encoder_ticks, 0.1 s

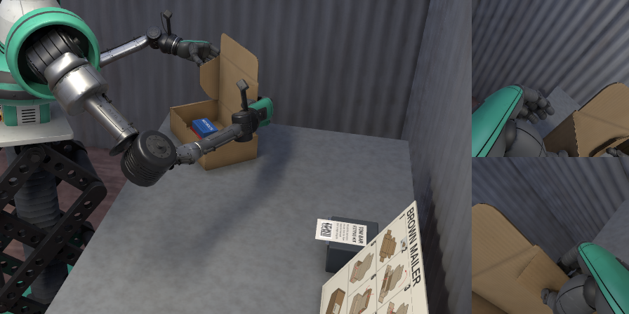R joints 38 48 -49 89 131 -19 2, 575 -97 950, 6 97 -25, 100 -6 1, 2, tips 14 39 122, 17 57 123, 6 57 126, -12 59 121, -27 59 109. L joints 15 18 -2 99 74 -50 28, 560 116 979, 12 -96 -27, -99 -12 0, 54, tips 15 -13 124, 21 -81 126, 4 -82 125, -13 -82 121, -27 -85 109. Torso joints 286. Base. Camera -170 -1472 1727, 39 75 -53, 90 -44 4
2479,2591,1492,3058,3540,1828,2073,2,14,39,122,17,57,123,6,57,126,-12,59,121,-27,59,109,2222,2251,2028,3176,2887,1475,2369,54,15,-13,124,21,-81,126,4,-82,125,-13,-82,121,-27,-85,109,286,0,0,2048

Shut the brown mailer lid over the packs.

2487,2580,1496,3034,3542,1790,2064,0,17,68,108,20,40,114,5,38,115,-12,56,119,-27,56,108,2228,2239,2008,3177,2872,1480,2376,47,16,-21,124,21,-77,126,4,-80,125,-13,-79,121,-27,-82,109,286,0,0,2048
